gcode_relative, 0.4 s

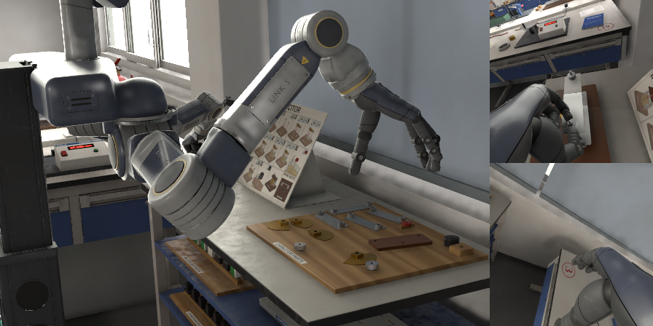R 401 -490 360, 0 0 -100, 97 -26 0, 96, tips 15 -12 123, 21 106 124, 4 106 125, -13 107 122, -28 104 102. L 524 705 109, 30 13 -94, 36 -93 -1, 5, tips 18 -33 106, 18 -60 108, 6 -45 62, -10 -43 56, -22 -41 51. Base. Camera -240 -1439 651, 37 90 -24, 92 -39 -5

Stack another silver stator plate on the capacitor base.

T1 G91 G1 X-0.1 Y-0.3 Z-0.1
T2 G91 G1 X0.3 Y0.1 Z-12.4 A-1.7 B0.4 C0.0 S0.0
